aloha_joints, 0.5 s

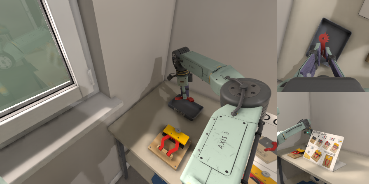R joints 20 107 -106 66 -81 93 -54, 860 60 80, 3 -29 -96, -99 -11 0, 12. Torso joints 610. Base. Camera 232 40 570, 68 36 -64, 47 -89 0
[0.348, 1.870, -1.850, 1.151, -1.421, 1.623, -0.938, 0.10, 0.610, 0.000, 0.000, 0.000]

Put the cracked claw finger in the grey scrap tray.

[0.345, 1.851, -1.861, 1.164, -1.439, 1.599, -0.938, 0.00, 0.610, 0.000, 0.000, 0.000]
